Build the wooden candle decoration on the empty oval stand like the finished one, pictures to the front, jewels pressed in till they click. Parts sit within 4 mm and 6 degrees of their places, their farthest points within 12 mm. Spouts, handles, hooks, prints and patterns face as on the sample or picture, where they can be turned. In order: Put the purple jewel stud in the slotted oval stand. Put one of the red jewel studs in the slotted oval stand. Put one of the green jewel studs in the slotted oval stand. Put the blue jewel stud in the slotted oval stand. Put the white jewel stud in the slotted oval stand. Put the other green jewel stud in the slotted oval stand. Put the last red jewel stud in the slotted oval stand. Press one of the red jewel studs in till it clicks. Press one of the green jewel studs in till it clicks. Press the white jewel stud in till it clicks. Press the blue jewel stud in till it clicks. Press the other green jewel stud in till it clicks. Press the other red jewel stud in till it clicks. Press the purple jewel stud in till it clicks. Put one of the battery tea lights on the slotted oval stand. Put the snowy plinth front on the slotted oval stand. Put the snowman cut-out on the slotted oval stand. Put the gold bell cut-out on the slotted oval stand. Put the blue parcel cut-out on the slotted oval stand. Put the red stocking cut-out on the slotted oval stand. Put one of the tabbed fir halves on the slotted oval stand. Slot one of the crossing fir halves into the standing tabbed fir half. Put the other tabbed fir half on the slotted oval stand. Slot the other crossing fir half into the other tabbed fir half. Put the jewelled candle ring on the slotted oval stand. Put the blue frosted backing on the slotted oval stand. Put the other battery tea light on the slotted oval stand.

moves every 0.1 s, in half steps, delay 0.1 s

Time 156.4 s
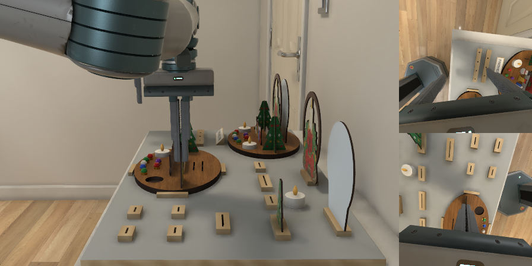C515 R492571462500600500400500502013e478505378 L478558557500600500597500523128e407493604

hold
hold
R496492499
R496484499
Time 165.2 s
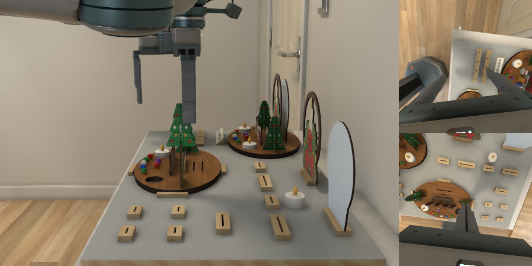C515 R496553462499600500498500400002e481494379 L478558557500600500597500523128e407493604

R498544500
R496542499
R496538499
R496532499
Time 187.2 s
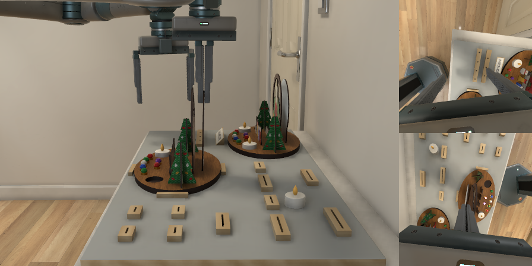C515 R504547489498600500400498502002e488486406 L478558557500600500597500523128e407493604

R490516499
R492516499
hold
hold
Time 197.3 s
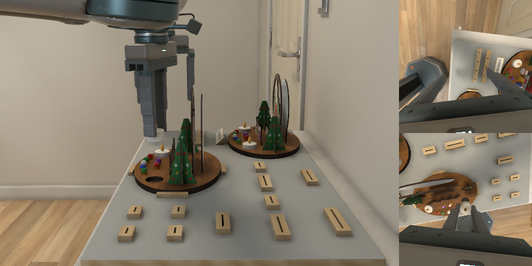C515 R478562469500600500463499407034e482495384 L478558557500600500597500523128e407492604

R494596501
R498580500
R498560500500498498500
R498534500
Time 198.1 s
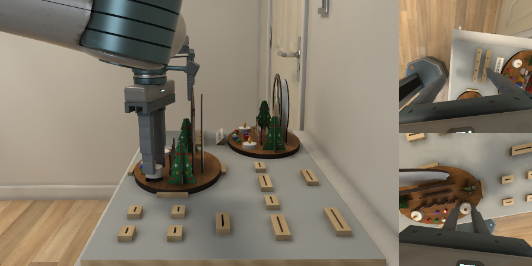C515 R478578469500600500464500407034e481503384 L478558557500600500597500523128e407492604

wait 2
R496502499
R496506499500502500500
R496512501
R496514501
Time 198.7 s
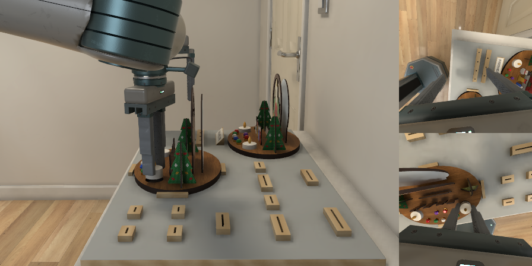C515 R478579469500600500464500407034e481504384 L478558557500600500597500523128e407492604

R498514502
R498514500
R498514500
R498516500
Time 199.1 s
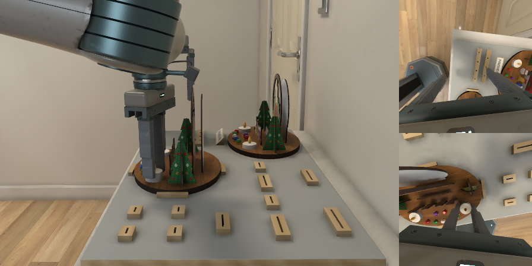C515 R478581469500600500463500407034e481505385 L478558557500600500597500523128e407492604

hold
R498502500
hold
hold
R498502500500500500510
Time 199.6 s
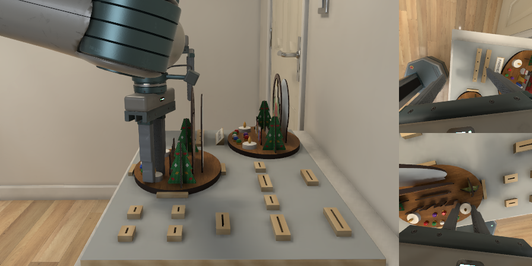C515 R478582469500600500463500407034e481506385 L478558557500600500597500523128e407492604

R498502500500500500508
hold
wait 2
R498500500
R498494500
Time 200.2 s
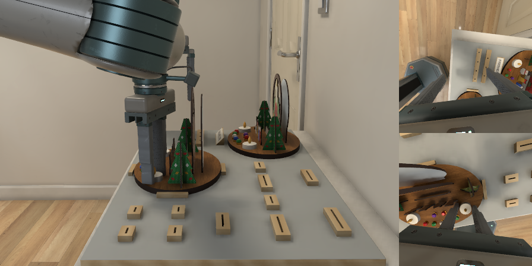C515 R478582469500600500463500407042e481506385 L478558557500600500597500523128e407492604

R498486500
R498474498
R497452492e504472488
R495432479e501460476
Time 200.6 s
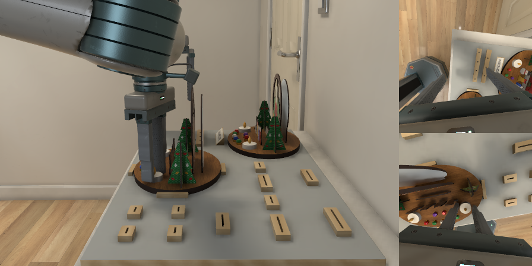C515 R478579469500600500463500407042e481504384 L478558557500600500597500523128e407492604

R493420449e491450446
R489418418500500500500e477448416
R488424390e462448392
R486432377500500500540
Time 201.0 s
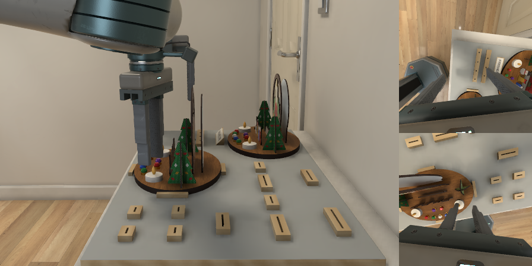C515 R477566456500600500463500407042e478497374 L478558557500600500597500523128e407492604

R486444379500500500540
R486452391500500500540
R489464418500500500540
R492474442498500502540
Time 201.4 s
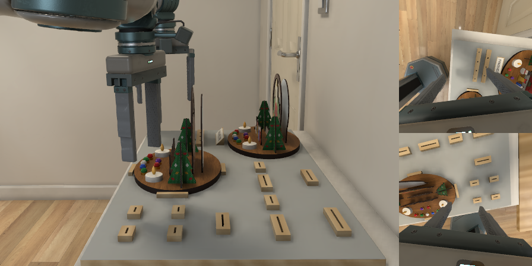C515 R475560442501600501463501407113e469491356 L478558557500600500597500523128e407492604

R494484467498500502515
hold
hold
hold
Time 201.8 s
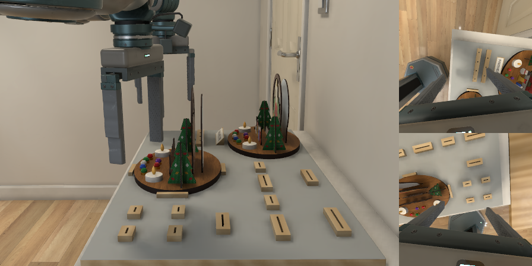C515 R475558437500600500463500407128e467490353 L478558557500600500597500523128e407492604

hold
hold
hold
hold
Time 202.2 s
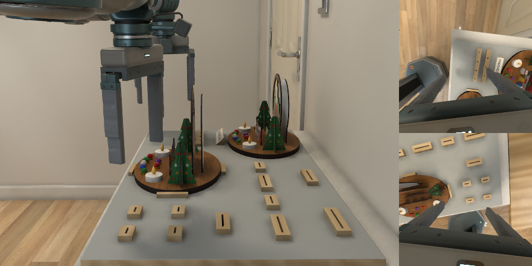C515 R475558437500600500463500407128e467490353 L478558557500600500597500523128e407492604

hold
hold
hold
hold
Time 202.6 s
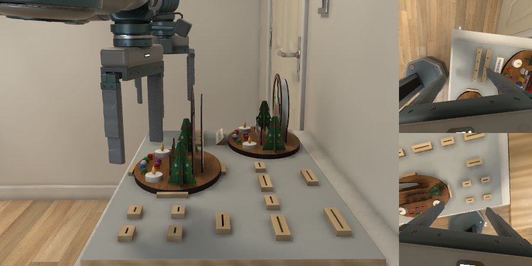C515 R475558437500600500463500407128e467490353 L478558557500600500597500523128e407492604

done
